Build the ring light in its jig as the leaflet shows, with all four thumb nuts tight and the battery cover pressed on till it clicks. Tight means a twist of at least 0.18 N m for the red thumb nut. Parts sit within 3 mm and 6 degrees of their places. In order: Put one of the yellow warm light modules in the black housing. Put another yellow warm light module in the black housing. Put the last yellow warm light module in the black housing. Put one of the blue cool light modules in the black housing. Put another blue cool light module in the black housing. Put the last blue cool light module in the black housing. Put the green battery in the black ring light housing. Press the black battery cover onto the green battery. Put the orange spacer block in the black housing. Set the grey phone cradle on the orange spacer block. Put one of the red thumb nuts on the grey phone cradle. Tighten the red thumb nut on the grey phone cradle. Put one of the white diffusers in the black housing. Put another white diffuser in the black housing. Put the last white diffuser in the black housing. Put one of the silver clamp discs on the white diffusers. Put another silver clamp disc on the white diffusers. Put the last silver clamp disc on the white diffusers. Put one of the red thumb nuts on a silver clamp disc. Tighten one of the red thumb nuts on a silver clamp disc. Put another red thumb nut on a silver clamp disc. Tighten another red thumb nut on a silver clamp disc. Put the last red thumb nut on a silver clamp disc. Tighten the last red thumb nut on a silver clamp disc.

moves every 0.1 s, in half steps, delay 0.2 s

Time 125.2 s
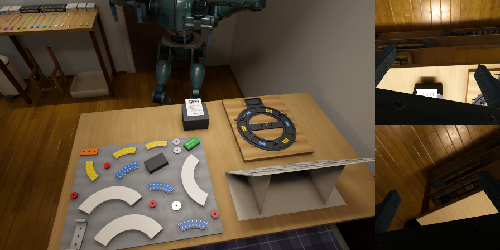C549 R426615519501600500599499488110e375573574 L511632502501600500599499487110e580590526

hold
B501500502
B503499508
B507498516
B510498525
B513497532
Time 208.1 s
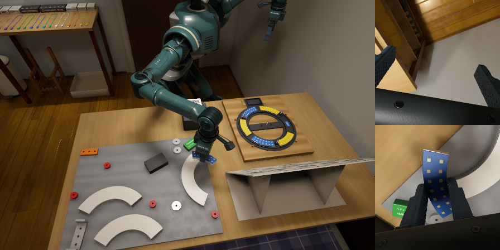C549 R520674363500600500460500408029e457624407 L608632527500600501544499590110e606590600

R608500560500534500500
R611500560500534500500e582520482
R608500558501532498500
R610500559501534498500
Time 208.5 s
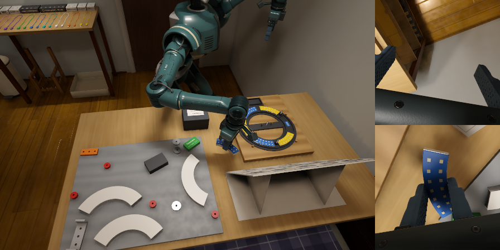C549 R544674377500600501439500421029e472630402 L608632527500600501544499590110e606590600

R607502559500534500500
R608500558498532499500
R610500559498532499500
R608500560498534499500
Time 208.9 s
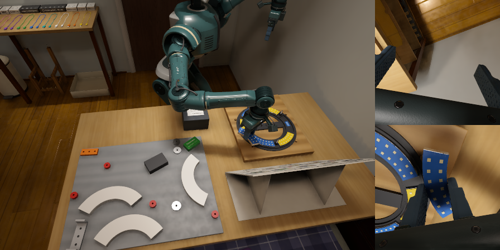C549 R568675390500600502421501439029e492634401 L608632527500600501544499590110e606590600

R608500560498534499500
R608500558499532497500
R610500559499532497500
R608500558498530499500
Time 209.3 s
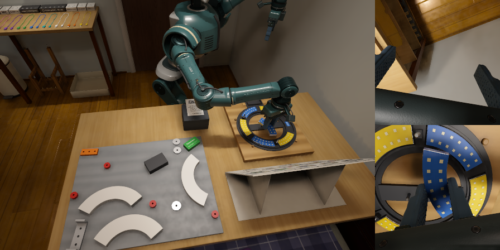C549 R592675404500600501408501461029e516636406 L608632527500600501544499590110e606590600

R598500554498524499500
R584502547499518497500
R563506532499512497500
R534512517
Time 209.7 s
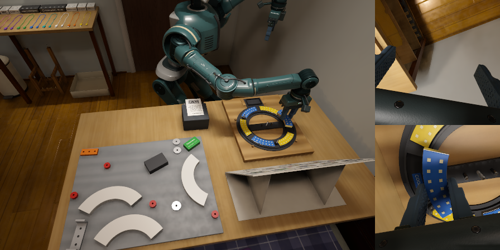C549 R615675416500600501402501481029e538634418 L608632527500600501544499590110e606590600

R515512507
hold
R500502500
hold
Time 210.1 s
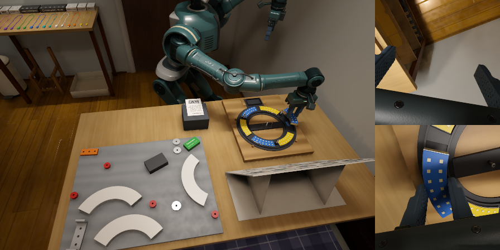C549 R621677420501600501401501485029e546633426 L608632527500600501544499590110e606590600

hold
R501508498494500506500
R499516497488502511500
R499522497488502511500
R499528497491502506500
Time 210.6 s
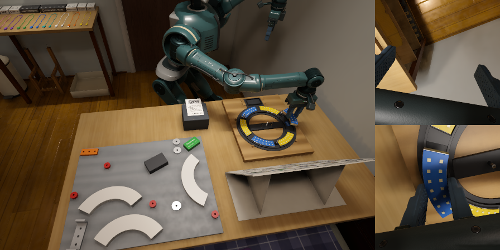C549 R621678420499600500401499484029e547633427 L608632527500600501544499590110e606590600

R498528499495500504500
R500524500
R500518500500500500500
R500514500
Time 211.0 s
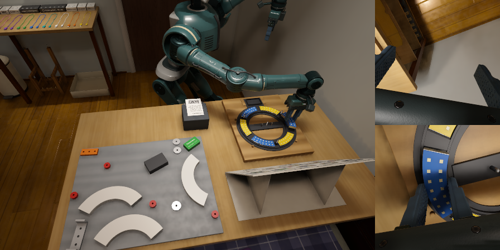C549 R621684420493600493401492486029e550634430 L608632527500600501544499590110e606590600

R502508501
R502504504500498500500
R501504503503498495500
R499504502505498489500
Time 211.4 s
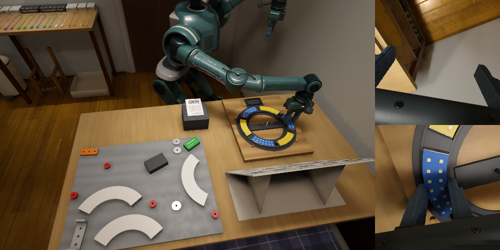C549 R621687420493600493401492486029e550635431 L608632527500600501544499590110e606590600

R499504502506498490500
R499504502509500494500
R500506500509500496500
R499508497508502498500
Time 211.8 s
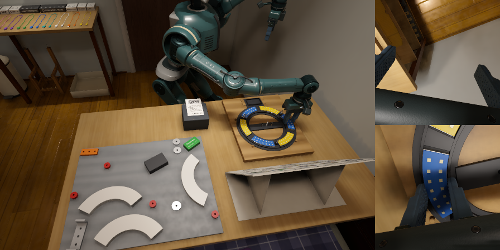C549 R621688420499600496401498484029e547637427 L608632527500600501544499590110e606590600

hold
hold
hold
R500500500500500500500
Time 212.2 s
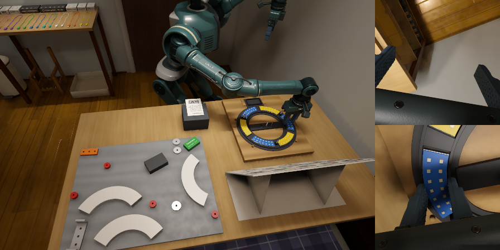C549 R621688420501600502401501485029e546638426 L608632527500600501544499590110e606590600

hold
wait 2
R500502500500500500529
hold
hold
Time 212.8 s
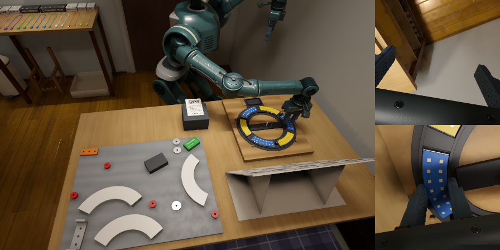C549 R621688420501600502401501485029e546638426 L608632527500600501544499590110e606590600

hold
hold
hold
hold
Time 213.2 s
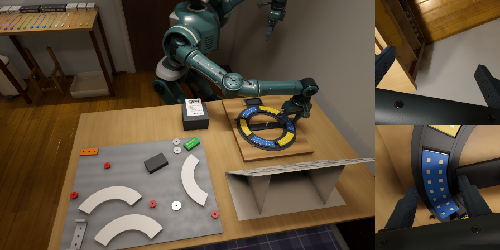C549 R621689420501600502401501485058e546638426 L608632527500600501544499590110e606590600

hold
R501496498
R501490498
R500476500
R500450500
R496436500499498502500
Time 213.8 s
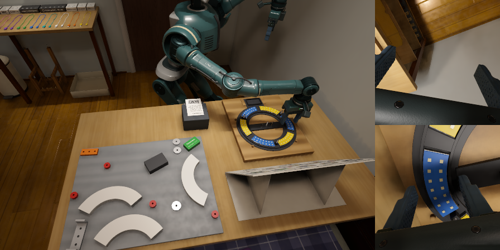C549 R621687420501600502401501485058e546637426 L608632527500600501544499590110e606590600

R488442497499494502500
R470460491500484500500
R441482485500468500500
R415496478499452502500
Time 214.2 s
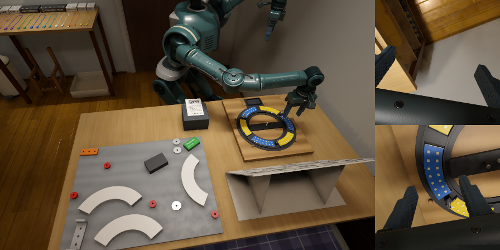C549 R619674419501600501402501481058e546632425 L608632527500600501544499590110e606590600

R396500473501442503500
R384500470501434503500
R380502470501432503500
R378502469501432503500
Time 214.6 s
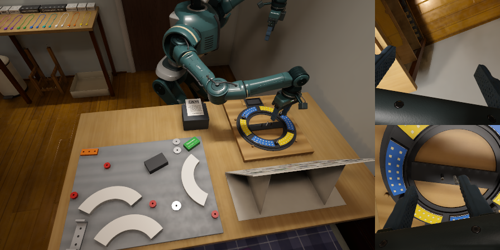C549 R600673414501600500416500446058e529634412 L608632527500600501544499590110e606590600

R376500468501432503500
R378500469501432503500
R378502469502430504500
R381500471503430502500
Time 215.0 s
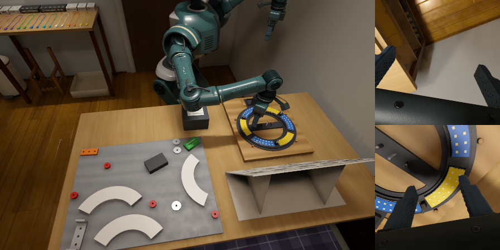C549 R573672407501600499454499411058e503635402 L608632527500600501544499590110e606590600

R378500469502430501500
R380500470502434501500
R378500469502432501500
R382500469502434501500
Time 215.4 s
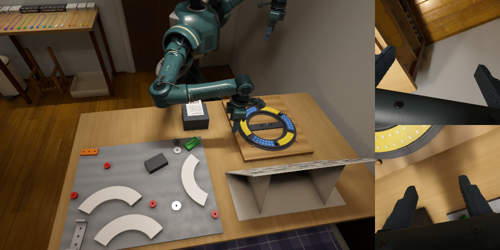C549 R546672400501600498506498400058e475630402 L608632527500600501544499590110e606590600

R382500469502438501500
R389502473502446501500
R406510477502460501500
R432516484502476501500e455482538
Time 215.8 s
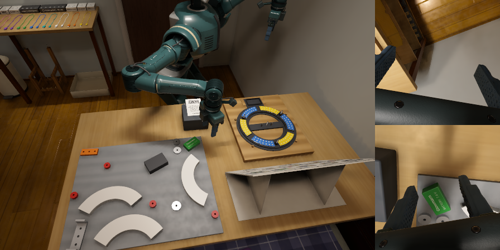C549 R520672393501600499552498414058e449620412 L608632527500600501544499590110e606590600

R460518489e475494522
R482516496499496502500e493498507
R494508499
R498502499500500500500
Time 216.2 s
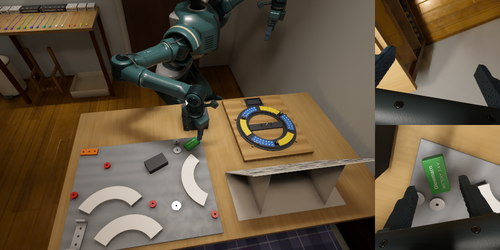C549 R507676389501600499564499423058e438614420 L608632527500600501544499590110e606590600

hold
hold
R500506500500500500494
R500516500
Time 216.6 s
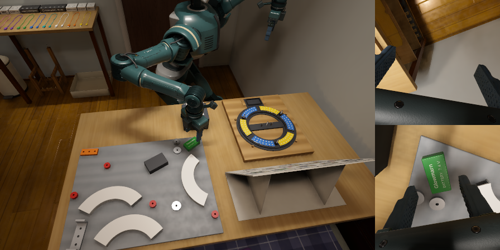C549 R507676389501600499565499424058e438614421 L608632527500600501544499590110e606590600

R497532498
R493546496500498500500
R493552496
R497548498
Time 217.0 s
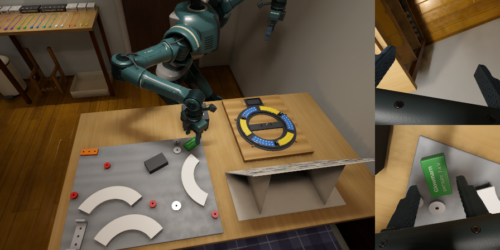C549 R506682389501600499565499424052e438614421 L608632527500600501544499590110e606590600

R500536500
R500520500
R500508500
R500502500
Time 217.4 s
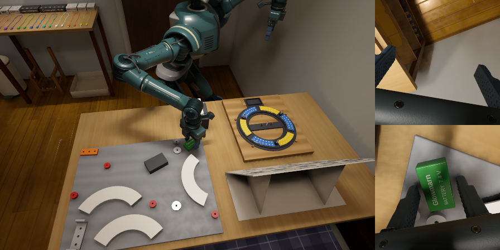C549 R505691388501600499566499424052e439614419 L608632527500600501544499590110e606590600

hold
hold
R500500500500500500460
R500500500500500500460
R500500500500500500460
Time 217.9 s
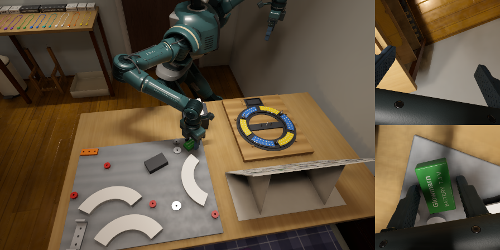C549 R505691388501600499565499424052e439614419 L608632527500600501544499590110e606590600

R500500500500500500462
hold
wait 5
R500494500
R500486500
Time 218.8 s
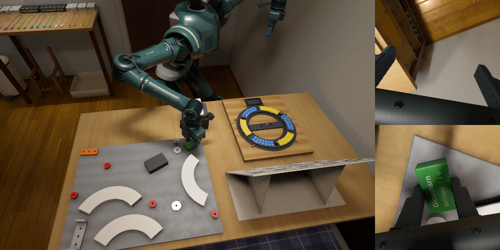C549 R505691388501600499565499424037e439614419 L608632527500600501544499590110e606590600

R502468501
R500442500502500501500
R500424500e490502508
R499416502e490504508
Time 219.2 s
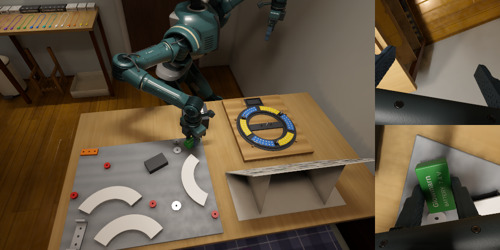C549 R506686389501600499565499424037e439614420 L608632527500600501544499590110e606590600

R506424506e496504502
R514442511502504501500
R534464526502508501500
R559484546500512500500
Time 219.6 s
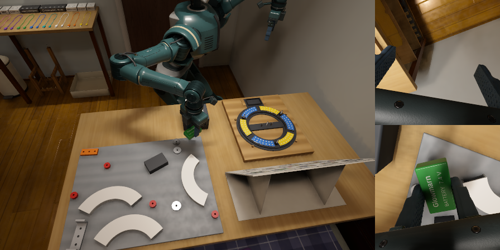C549 R506669389501600500565499424037e437614421 L608632527500600501544499590110e606590600

R577496562500516500500
R588500571500518500500
R595502578500518500500
R597500579500520500500
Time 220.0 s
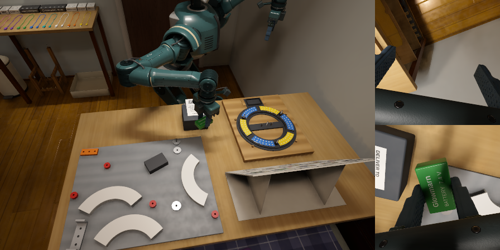C549 R520666401500600500557500418037e444617415 L608632527500600501544499590110e606590600

R595500578501520498500
R595500578501520498500e624544464
R598498577500520500500e630536473
R598498577500520500500e638528487
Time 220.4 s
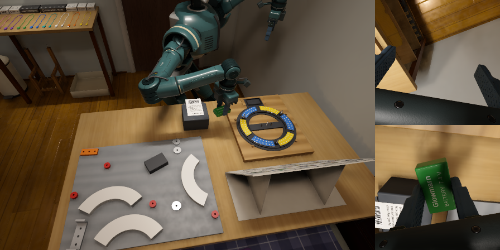C549 R541666419500600501544501410037e465627404 L608632527500600501544499590110e606590600

R597502579501520498500e632512500
R597506582501520498500e624490509
R595516578499520497500e619490520
R594536575499518497500e610512531
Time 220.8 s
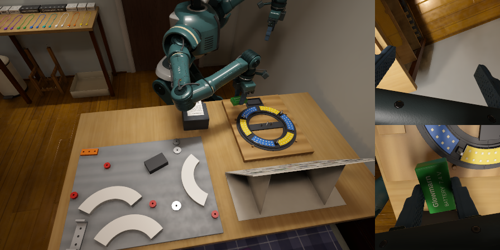C549 R562666436500600502530502405037e495633401 L608632527500600501544499590110e606590600

R586552570501516498500e597524537
R572558559501510498500
R552550542499506497500
R528532522
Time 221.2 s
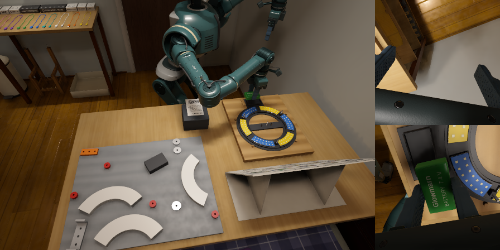C549 R582675453500600502517502402037e520634407 L608632527500600501544499590110e606589600

R511516509
hold
hold
hold
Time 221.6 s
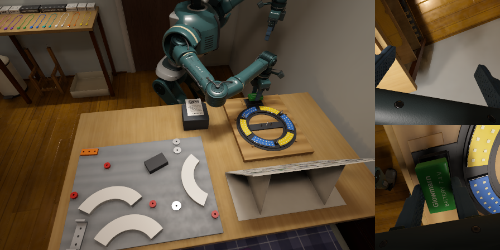C549 R587681458501600501516501401037e528638412 L608632527500600501544499590110e606590600

R499502497494500491500
R498506496490500482500
R497510498492500486500
R498512499495500492500
R500512500
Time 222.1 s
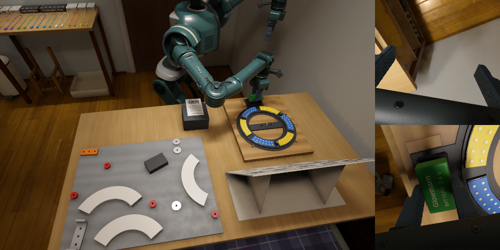C549 R587681457508600498516496401037e526638411 L608632527500600501544499590110e606590600

R500512500
R499508502
R499504502
R499504502505500503500
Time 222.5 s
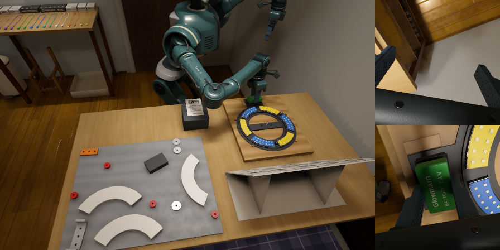C549 R587684457511599495515494401037e525639410 L608632527500600501544499590110e606590600

R498504499511500505500
R498506499509500508500
R500508500505500510500
R500508500502500513500
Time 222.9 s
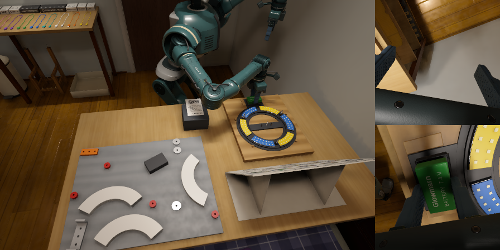C549 R587685457509600500515498401037e524640410 L608632527500600501544499590110e606590600

R501508498501500510500
hold
R500502500499500502500
hold
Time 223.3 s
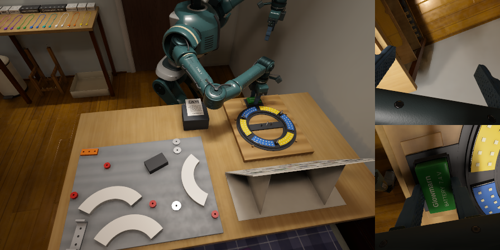C549 R587687457501600502515502401037e526640411 L608632527500600501544499590110e606590600

hold
R500502500500500500525
hold
hold
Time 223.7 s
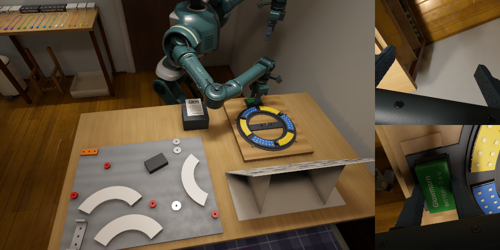C549 R587687457500600502515502401037e527640412 L608632527500600501544499590110e606590600

hold
hold
hold
hold
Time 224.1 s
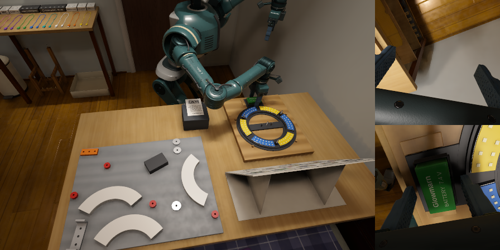C549 R587687457500600502515502401062e527641412 L608632527500600501544499590110e606590600

hold
R500496500
R500488500
R501470498
R499444497
R487430490
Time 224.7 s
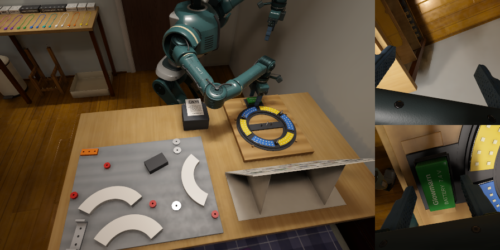C549 R587685457500600502515501401062e527640411 L608632527500600501544499590110e606590600

R472432478500496500500e473452479
R450446459500494500500e448452470
R427470443499492502500e417472463
R413490432499490502500
